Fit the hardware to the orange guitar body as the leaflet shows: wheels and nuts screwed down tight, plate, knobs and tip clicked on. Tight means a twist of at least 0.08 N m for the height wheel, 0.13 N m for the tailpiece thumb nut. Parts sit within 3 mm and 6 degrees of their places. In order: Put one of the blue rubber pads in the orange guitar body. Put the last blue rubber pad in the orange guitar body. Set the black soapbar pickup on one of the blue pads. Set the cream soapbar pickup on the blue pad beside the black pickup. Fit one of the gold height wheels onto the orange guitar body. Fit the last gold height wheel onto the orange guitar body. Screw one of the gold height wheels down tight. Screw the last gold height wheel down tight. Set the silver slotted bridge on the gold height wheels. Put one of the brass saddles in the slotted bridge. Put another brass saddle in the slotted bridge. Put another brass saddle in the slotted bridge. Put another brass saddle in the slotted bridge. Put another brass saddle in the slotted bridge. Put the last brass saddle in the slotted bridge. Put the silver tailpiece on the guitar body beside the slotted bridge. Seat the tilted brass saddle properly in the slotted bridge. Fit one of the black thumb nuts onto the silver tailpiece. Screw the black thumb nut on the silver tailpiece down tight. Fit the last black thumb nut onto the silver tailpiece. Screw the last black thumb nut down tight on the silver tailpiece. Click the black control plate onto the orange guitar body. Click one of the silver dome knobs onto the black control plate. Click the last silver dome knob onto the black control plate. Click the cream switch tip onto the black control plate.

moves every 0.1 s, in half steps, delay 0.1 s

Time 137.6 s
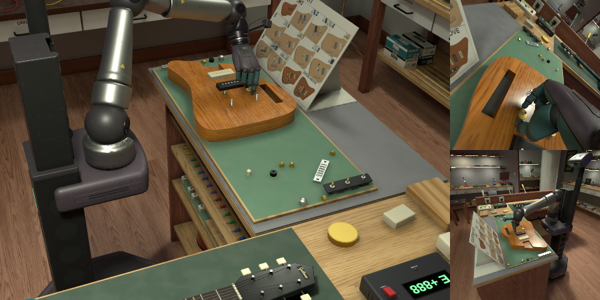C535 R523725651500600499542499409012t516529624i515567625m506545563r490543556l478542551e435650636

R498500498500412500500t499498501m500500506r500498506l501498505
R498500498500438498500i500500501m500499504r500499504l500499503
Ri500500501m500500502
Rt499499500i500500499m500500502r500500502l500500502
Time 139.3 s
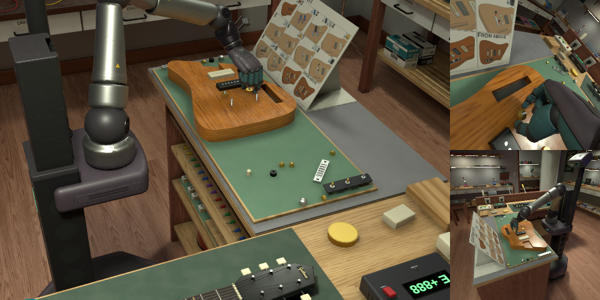C535 R523724651501600499579499438014t515526625i515567625m506543574r490540566l479539560e428640624

Rt499506500i500494500
R500502496
Rt500503499i500497499
Rt501509496i502491496m500500498r500500498l500500498
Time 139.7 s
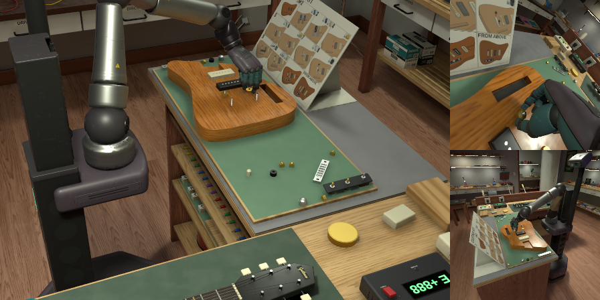C535 R523724651501600499579499438008t515531625i515563626m506544574r490540566l479539560e428640624

Rt501514495i502487495m500500497r500500497l500500497
Rt501516495i502485495m500500497r500500497
Rt502517495i503484495m500500497r500500497l501500497
R500500498500510500500t502518494i503483494m500500497r500500497
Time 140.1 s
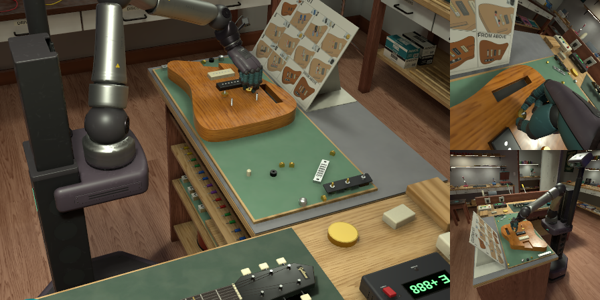C535 R523725651501600499579499438006t515532624i515562625m507544571r490540563l479539557e428640624

R500500496500526500500m500500497r500500497l501501498
R500500496500540500500m500500497r500500497l500500498
R500500496500546500500
R500500496500548500500t504517494m500500497r500501497l500500498
